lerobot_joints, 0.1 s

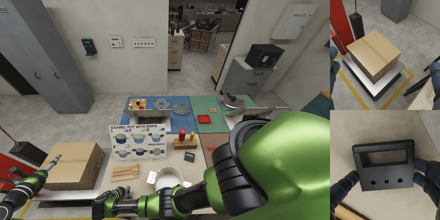R joints -60 16 64 -34 -100 -59, 349 126 907, 0 0 -100, -50 87 0, 74, tips 0 -45 145, 12 47 147, -12 47 146. L joints 31 -1 129 53 -84 68, 562 368 1265, 82 22 -53, 25 -97 0, 126, tips 0 75 145, 12 -74 147, -12 -74 147. Torso joints 839. Base. Camera 104 -38 1848, 61 -35 -71, -50 -87 0
{"right_j1.pos": -60.3, "right_j2.pos": 15.8, "right_j3.pos": 63.7, "right_j4.pos": -34.2, "right_j5.pos": -100.3, "right_j6.pos": -59.3, "right_grip.pos": 59, "right_thumb_x.pos": 0.0, "right_thumb_y.pos": -44.9, "right_thumb_z.pos": 145.1, "right_index_x.pos": 11.5, "right_index_y.pos": 46.7, "right_index_z.pos": 146.5, "right_middle_x.pos": -11.5, "right_middle_y.pos": 46.8, "right_middle_z.pos": 146.4, "left_j1.pos": 30.7, "left_j2.pos": -1.3, "left_j3.pos": 128.9, "left_j4.pos": 53.3, "left_j5.pos": -83.7, "left_j6.pos": 67.8, "left_grip.pos": 100, "left_thumb_x.pos": 0.0, "left_thumb_y.pos": 75.2, "left_thumb_z.pos": 145.4, "left_index_x.pos": 11.5, "left_index_y.pos": -74.1, "left_index_z.pos": 146.5, "left_middle_x.pos": -11.5, "left_middle_y.pos": -74.1, "left_middle_z.pos": 146.5, "t1.pos": 839.3, "forward.pos": 0.0, "left.pos": 0.0, "turn_left.pos": 0.0}

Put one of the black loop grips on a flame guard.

{"right_j1.pos": -61.7, "right_j2.pos": 12.3, "right_j3.pos": 74.8, "right_j4.pos": -37.8, "right_j5.pos": -104.4, "right_j6.pos": -68.6, "right_grip.pos": 47, "right_thumb_x.pos": 0.0, "right_thumb_y.pos": -27.0, "right_thumb_z.pos": 143.2, "right_index_x.pos": 11.5, "right_index_y.pos": 30.9, "right_index_z.pos": 145.6, "right_middle_x.pos": -11.5, "right_middle_y.pos": 30.9, "right_middle_z.pos": 145.4, "left_j1.pos": 30.7, "left_j2.pos": -1.4, "left_j3.pos": 129.0, "left_j4.pos": 53.2, "left_j5.pos": -83.7, "left_j6.pos": 67.8, "left_grip.pos": 100, "left_thumb_x.pos": 0.0, "left_thumb_y.pos": 75.2, "left_thumb_z.pos": 145.4, "left_index_x.pos": 11.5, "left_index_y.pos": -74.1, "left_index_z.pos": 146.5, "left_middle_x.pos": -11.5, "left_middle_y.pos": -74.1, "left_middle_z.pos": 146.5, "t1.pos": 839.3, "forward.pos": 0.0, "left.pos": 0.0, "turn_left.pos": 0.0}
